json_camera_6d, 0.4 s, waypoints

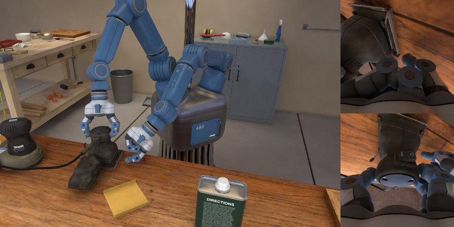R -254 66 944, 3 100 4, 100 -4 7, 69, tips 0 -47 115, 14 44 117, -18 43 117. L -165 153 961, -68 73 1, 73 68 11, 0, tips 0 20 119, 15 11 51, -15 12 50. Camera 613, 1 -89 -45
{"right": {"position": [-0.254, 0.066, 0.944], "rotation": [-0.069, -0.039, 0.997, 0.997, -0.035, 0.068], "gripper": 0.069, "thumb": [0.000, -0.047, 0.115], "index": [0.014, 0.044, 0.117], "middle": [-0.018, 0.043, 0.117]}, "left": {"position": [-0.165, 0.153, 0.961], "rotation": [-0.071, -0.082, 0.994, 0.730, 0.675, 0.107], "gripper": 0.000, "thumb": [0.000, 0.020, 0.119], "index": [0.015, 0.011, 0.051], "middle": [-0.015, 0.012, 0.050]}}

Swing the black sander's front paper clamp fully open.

{"right": {"position": [-0.253, 0.067, 0.944], "rotation": [-0.081, -0.040, 0.996, 0.996, -0.043, 0.080], "gripper": 0.054, "thumb": [0.000, -0.026, 0.111], "index": [0.015, 0.025, 0.113], "middle": [-0.015, 0.025, 0.113]}, "left": {"position": [-0.165, 0.153, 0.960], "rotation": [-0.072, -0.082, 0.994, 0.730, 0.675, 0.108], "gripper": 0.004, "thumb": [0.000, 0.020, 0.119], "index": [0.014, -0.006, 0.033], "middle": [-0.015, -0.007, 0.031]}}
